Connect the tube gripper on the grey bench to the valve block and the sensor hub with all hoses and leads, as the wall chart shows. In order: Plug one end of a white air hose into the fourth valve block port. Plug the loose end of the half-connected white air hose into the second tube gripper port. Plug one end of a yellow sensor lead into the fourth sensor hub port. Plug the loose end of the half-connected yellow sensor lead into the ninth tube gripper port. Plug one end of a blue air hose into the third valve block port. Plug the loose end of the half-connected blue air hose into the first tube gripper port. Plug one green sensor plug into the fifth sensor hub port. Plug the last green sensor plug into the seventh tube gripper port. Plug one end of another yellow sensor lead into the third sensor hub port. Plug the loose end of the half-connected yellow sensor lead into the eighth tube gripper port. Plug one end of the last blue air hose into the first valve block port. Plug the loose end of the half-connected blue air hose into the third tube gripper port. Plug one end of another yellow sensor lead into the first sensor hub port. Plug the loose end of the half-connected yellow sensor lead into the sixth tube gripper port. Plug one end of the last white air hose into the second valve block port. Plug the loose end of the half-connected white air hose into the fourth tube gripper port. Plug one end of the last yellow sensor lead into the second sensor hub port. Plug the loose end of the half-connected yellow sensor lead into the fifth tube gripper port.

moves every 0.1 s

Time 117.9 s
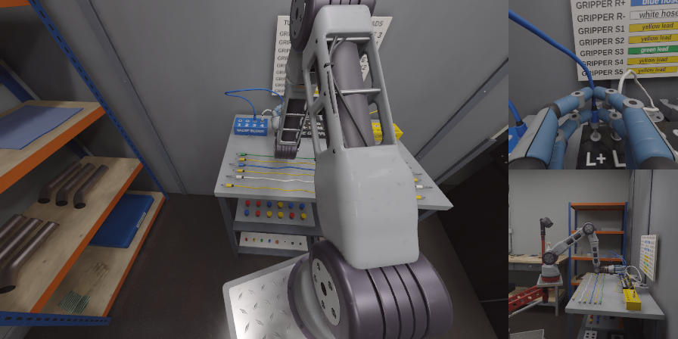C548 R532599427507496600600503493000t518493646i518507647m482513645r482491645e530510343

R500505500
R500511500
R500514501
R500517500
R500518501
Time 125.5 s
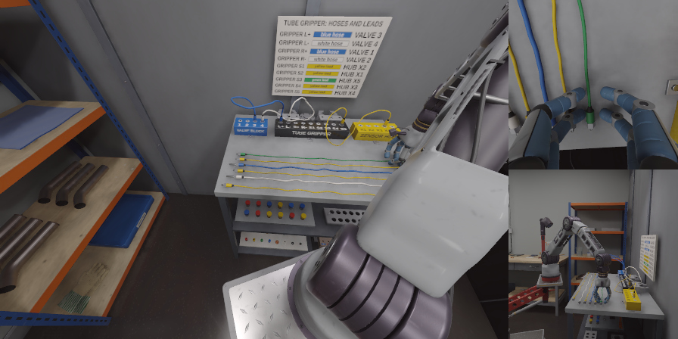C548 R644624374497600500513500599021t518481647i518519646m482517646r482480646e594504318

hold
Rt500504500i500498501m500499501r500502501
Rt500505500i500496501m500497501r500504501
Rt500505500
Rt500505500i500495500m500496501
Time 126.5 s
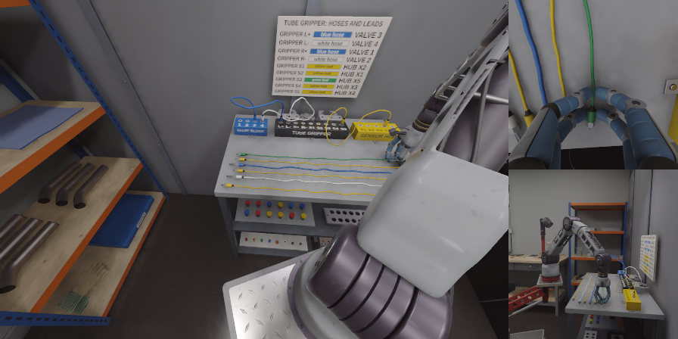C548 R644624374498600501513500599002t518492647i518510647m482511646r482483646e594504318

Rt500506499m500501500r500499500
Rt500507499i500493499m500501500
Rt500503499i500497499m500499500r500501500
Rt500514493i500481490m500482492r500517493
Rt500524485i500466478m500467480r500533483
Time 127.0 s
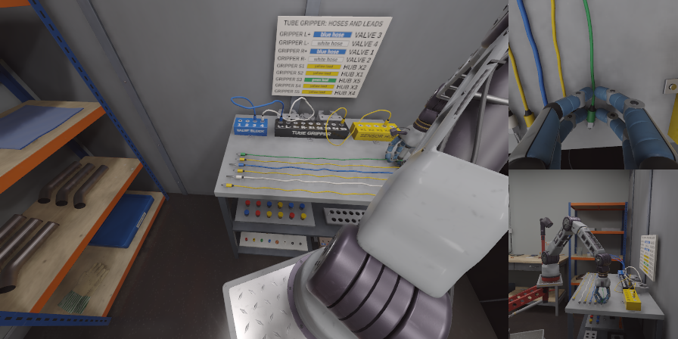C548 R644624374496600501513499599000t518493647i518509647m482510646r482484646e595505318

Rt501532478i500456467m500459470r500541473
Ri500457468r500540474
Rt500529480i500460470m500460472r500539475
Rt500529481i500461471
hold
hold
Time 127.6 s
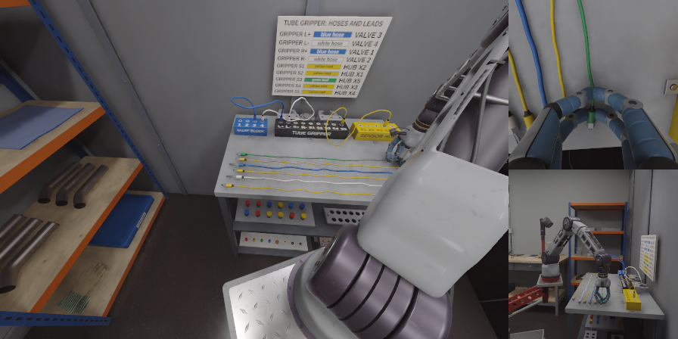C548 R644624374497600501513500599000t519495646i518505645m482508645r482486645e595505318

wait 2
R499507499
R499501499
R499492499
R500479501502500501500t500530480
R503468504505500503500
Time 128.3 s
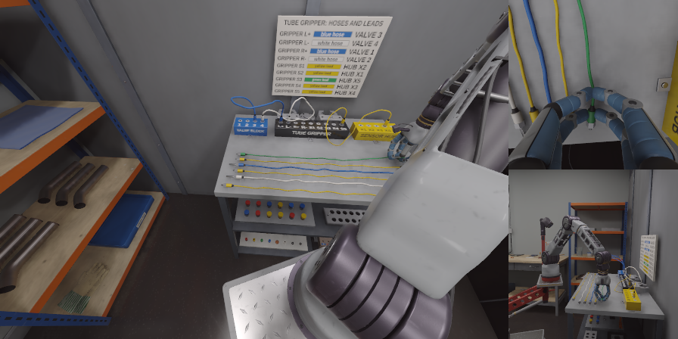C548 R644619374496600503513498599000t519495646i518505645m482508645r482486645e594503317

R506466507512500509500
R508468510520500516500
R510472512524500519500
R511478514525501519500
R511483515525502520500
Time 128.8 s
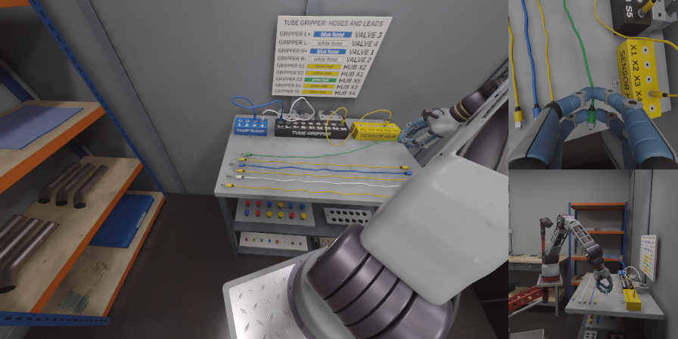C548 R648604381470588537519468593000t519495646i518505645m482508645r482486645e600502308

R512484515525504521500
R511487516523506521500
R510489516522508522500
R509492517521510522500
R509493517519512523500
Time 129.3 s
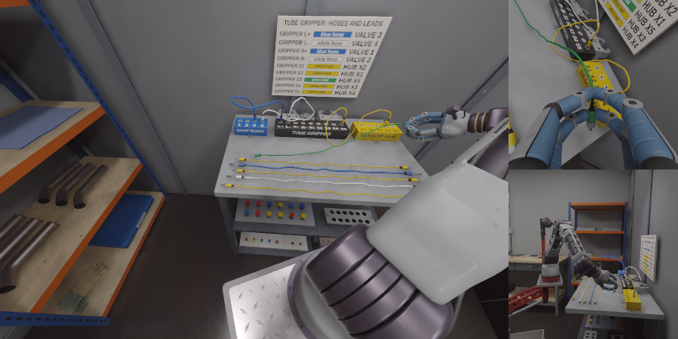C548 R652597391451552570546448571000t518495646i518505645m482508645r482486645e614513305

R508494518517514523500
R508496518516516523500
R508497518515517523500
R507498519513518523500
R506498520511519522500
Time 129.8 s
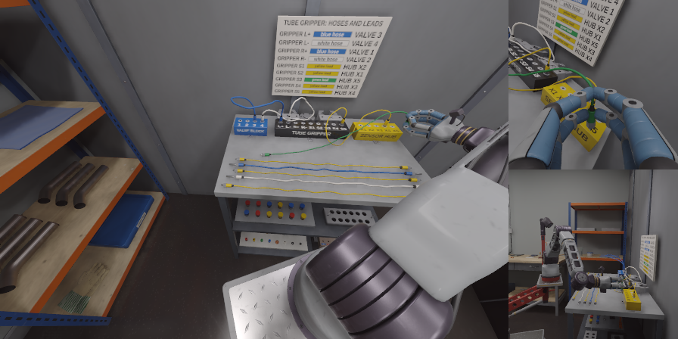C548 R657593401462513592582460540000t518496646i518505645m482508645r482486645e620522306

R506499521509521522500
R506501522507522522500
R504503524505522521500
R503504523502520519500
R502505521501517516500
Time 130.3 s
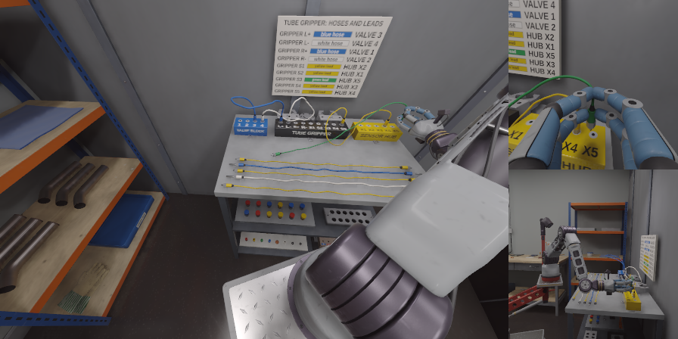C548 R660594413496497600600491504000t519496646i518505645m482508645r482486645e615523313

R502506518500512511500
R501507515500508507500
R501504509
R500502504500502501500
hold
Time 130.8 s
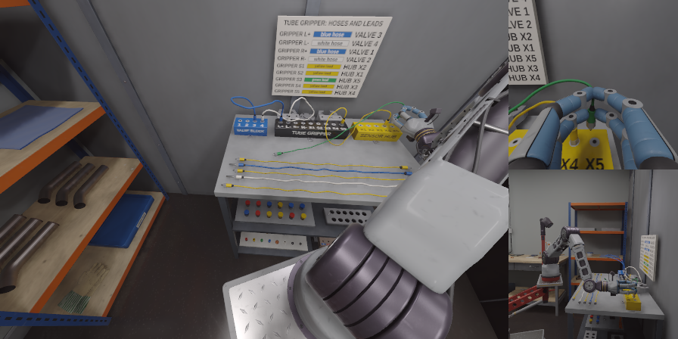C548 R661596418507497600600500493000t519496646i518505645m482508646r482486645e612523318

R499500500
hold
hold
R501501500500500497500
R501502499500500495500
R502503499501500494500
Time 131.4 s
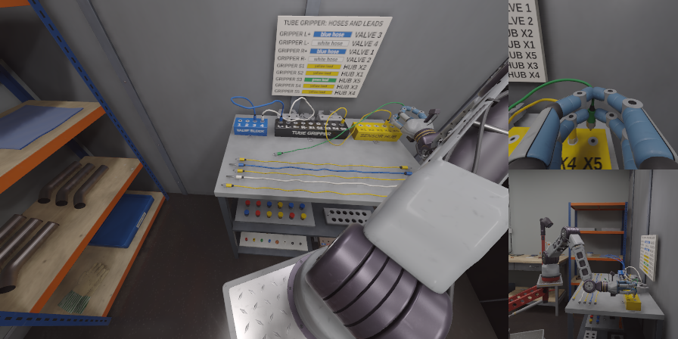C548 R661597417507497600600495493000t519496646i518505645m482508646r482486645e612524318

R501504499501500494500
R501510500501500496500
R500514500
R500514500
R500508500
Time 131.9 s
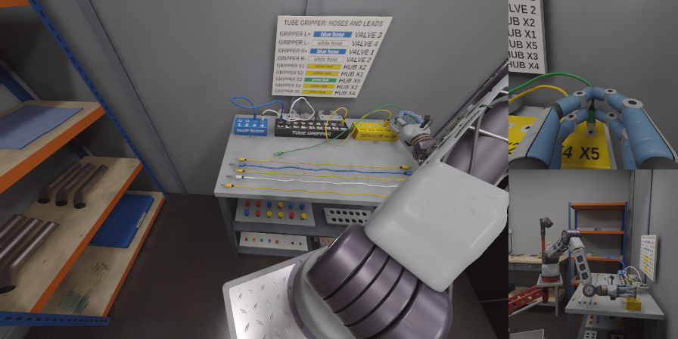C548 R662602417506495600599491493000t519496646i518505645m482508646r482486645e614528319

R500507500
R500508500
R500510500
R500511500
R500512500
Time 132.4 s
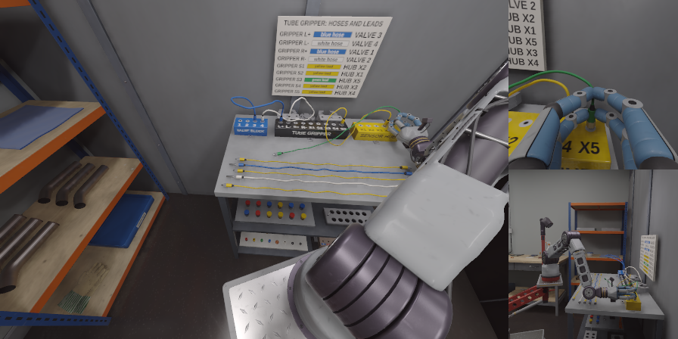C548 R662604417506494600599490493000t519496646i518505645m482508646r482486645e615531320

R500513500
R499512500
hold
hold
R500505500
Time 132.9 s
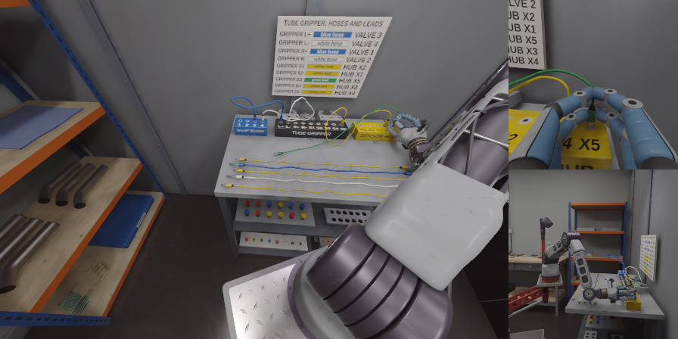C548 R662605417506494600599491493000t519496646i518505645m482508646r482486645e616532321

R500502500
R500499500
R500498500
R500498500
R500498500
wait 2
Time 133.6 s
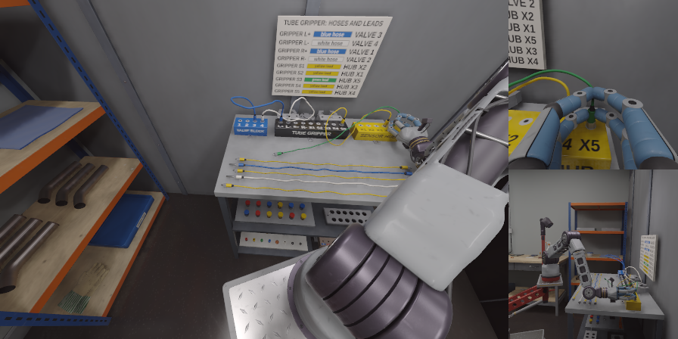C548 R662605417506495600599491493000t518496646i518505645m482508646r482486645e615530320

R500499500t500525483i500466475m500464476r500536479
R500500499t500508493i500485490m500483490r500519491
Rt500487500i500510500m500507500r500498500
R500500498t500480501i500520502m500516501r500490502
R500500497t500481502m500518501r500488502
R499500495t500490501i500514502m500513501r500489501
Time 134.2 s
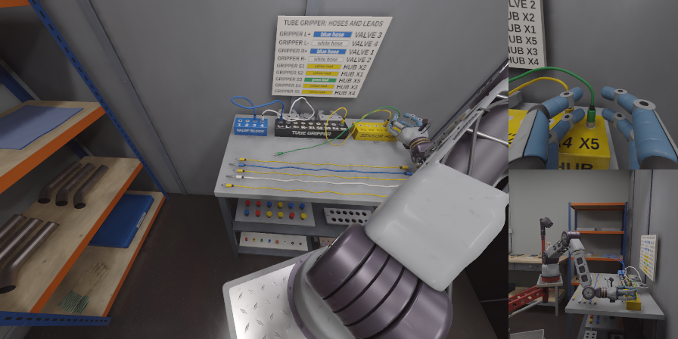C548 R662605416506495600599491493029t518476647i518521647m482523647r482477647e615530320

R498500488498501502500m500505500r500496500
R498499478497502504500
R496495468495501510500m500499500r500501500
R492493463493499516500
R487488464491495524500
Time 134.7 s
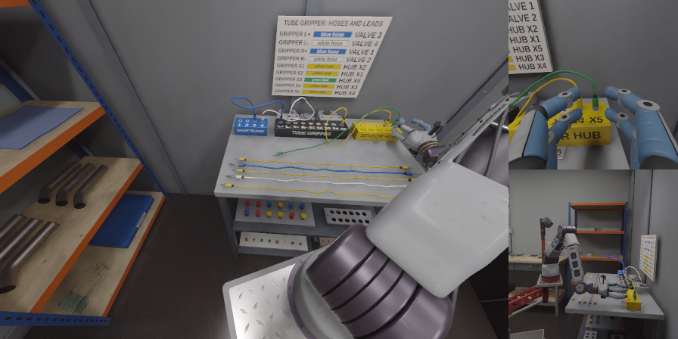C548 R659603402507504600599507493034t518475647i518525647m482525646r482475647e615521313

R483488470489491531500
R478487476487490534500
R474489481484490534500
R470489485481491533500
R466489487478492531500
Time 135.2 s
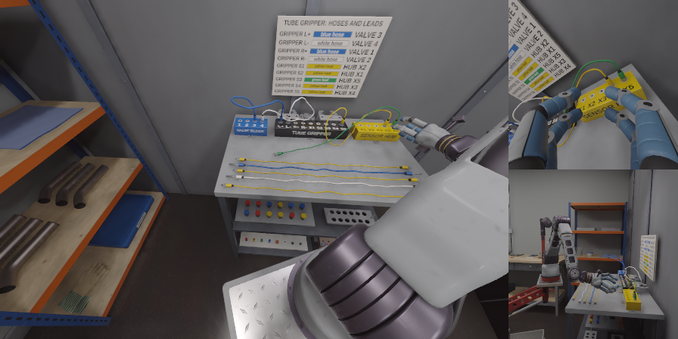C548 R645597391482527595579561497034t518475647i518525647m482525647r482475647e609506302

R460489490475494529500
R456490491472496527500
R451491493469497523500
R447492494467499520500
R441494496466501516500
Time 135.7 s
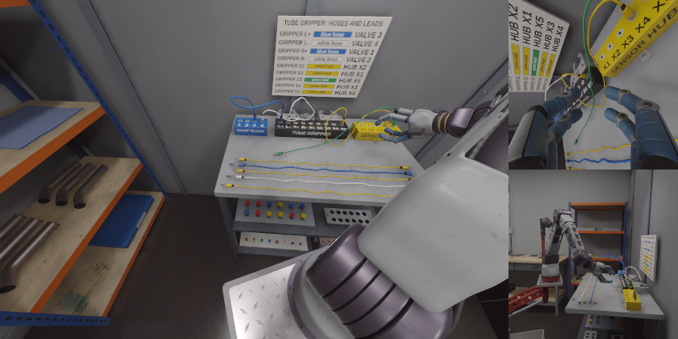C548 R620593386460559571548579462034t518475647i518525647m482525647r482475647e594492300

R438495497465503512500
R435496498466504506500
R435498498468505502500
R434500499471506498500
R435502500474506495500
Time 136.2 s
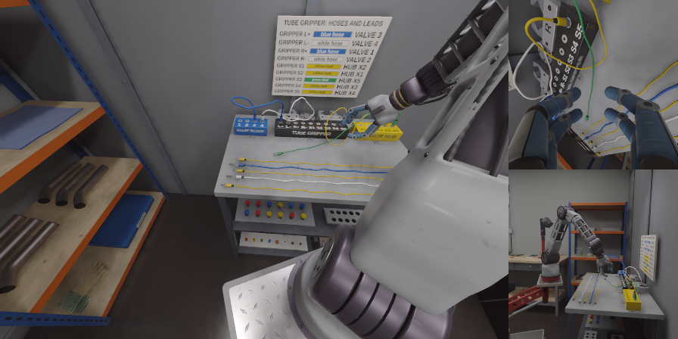C548 R587593384461586533539548421034t518475647i518525647m482525647r482475647e571482301

R434504500477506492500
R434507500480506489500
R434509501484506487500
R434511501488505487500
R435516501491505486500
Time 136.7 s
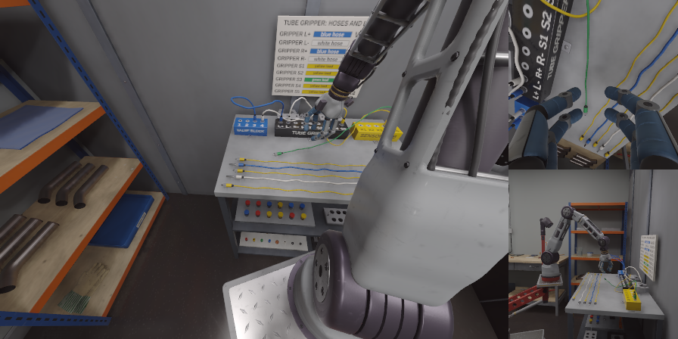C548 R554598383483598509537514408034t518475647i518525647m482525647r482475647e551478304

R438519502493506486500
R447523503495506487500
R459525504497505489500
R474525504498504493500
R486521504498502496500
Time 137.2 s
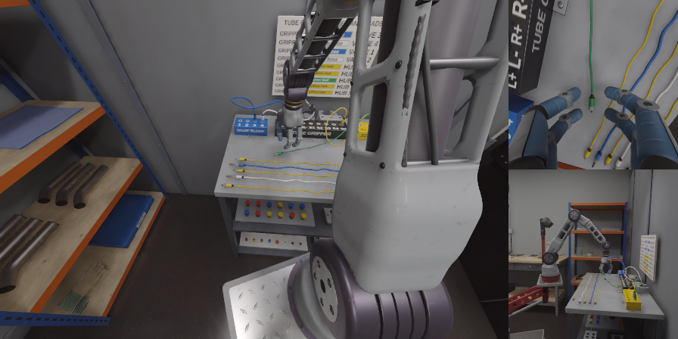C548 R533610384503600502531501405034t518475647i518525647m482525647r482475647e536483313

R495513502
hold
hold
hold
R500509501500499501500t500502500i500498500m500498500r500502500
R500518501500498501500t500505500i500494500m500495500r500505500
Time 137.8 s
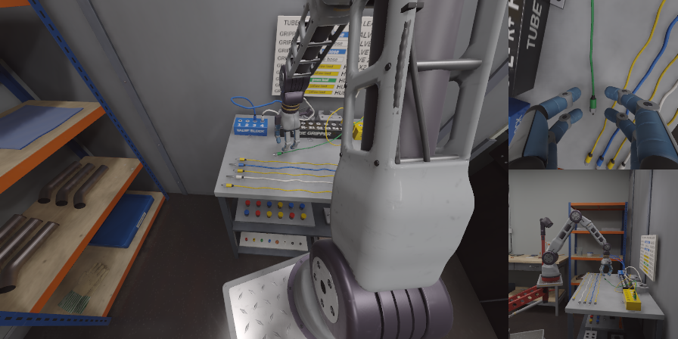C548 R532613385503600501531500405033t518475647i518525647m482525647r482475647e535485317

R500523501499498500500t500505500r500505500
R499521500500498500500t500504500m500495500r500505500
R499518500t500507498i500490497m500490497r500510497
R500514500t500501500i500499500m500499500r500501500
R500510500r500499500
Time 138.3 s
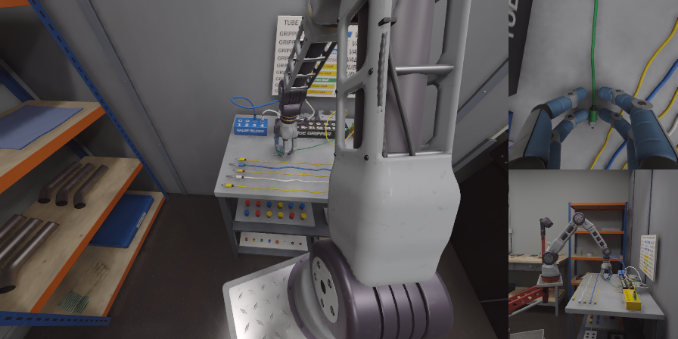C548 R532623385503600501534500406015t518484646i518515645m482515645r482484645e535489323

R500508500
Rr500497501
R500506500m500503502r500497502
Ri500502500r500496502
Ri500503500m500504502
Rt500501500i500500501m500502502r500498502
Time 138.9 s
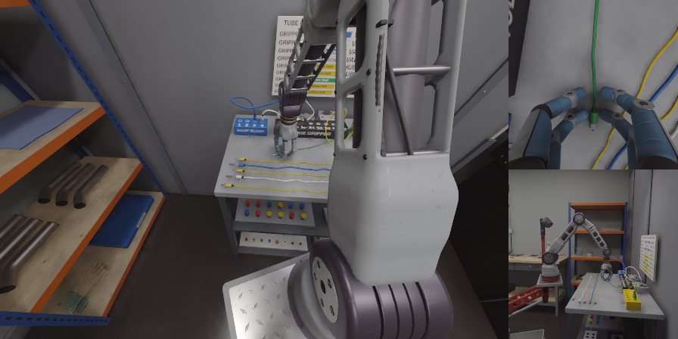C548 R532624385502600501534500406020t518482646i518518646m482517645r482484645e535490323

Rt500505501i500497501m500499502r500502502
Rt500505500r500502501
Rt500505500i500495500m500497501r500503501
Rt500506500i500494500m500496501r500504501
Rt500505500i500495500
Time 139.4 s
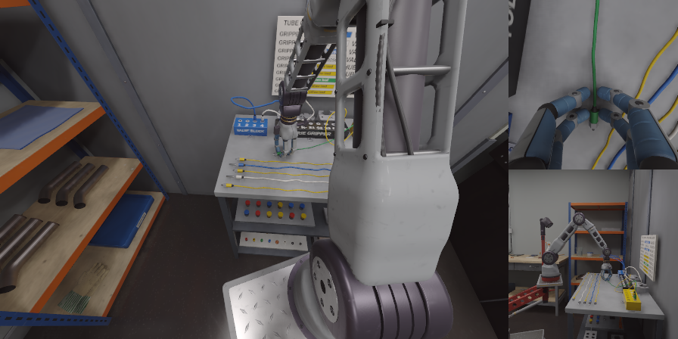C548 R532624386502600501534500406007t518490647i518513647m482515646r482486646e535489323

Rt500505500i500495500m500496501r500504501
Rt500505500i500494500m500496500r500505500
Rt500505500i500494500m500500501r500501500
Rt500506500i500494500
Rt500507499i500493499
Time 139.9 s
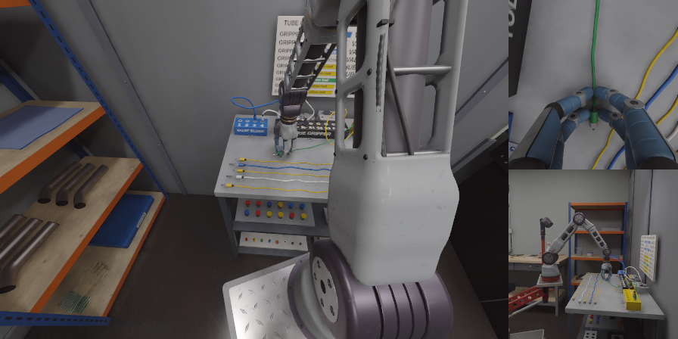C548 R532624386502600501533500406000t518494648i518509648m482514647r482487647e535489323

Rt500514493i500481491m500484493r500517493
Rt500525484i500466478m500467482r500533481
Rt500533477i500455466m500457471r500543470
hold
Ri500459469m500459473r500541472
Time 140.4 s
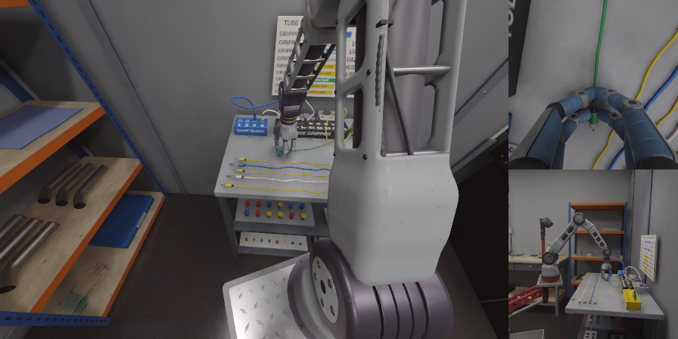C548 R532624385502600501534500406000t518498646i518506646m482512645r482490645e535489323

Rt500529480
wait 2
R501498499
R501490499
R504478500504499500500
R507470502508498500500
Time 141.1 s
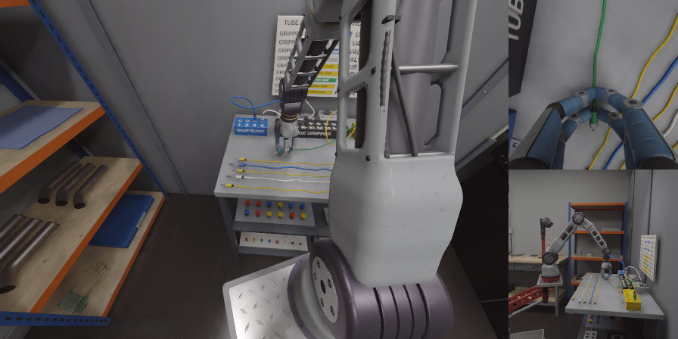C548 R532620385503600503534502406000t518498646i518507646m482512645r482490646e536487320

R514467504515493499500
R520470507521488498500
R525472508525485496500
R527477510525485494500
R528480512524485492500
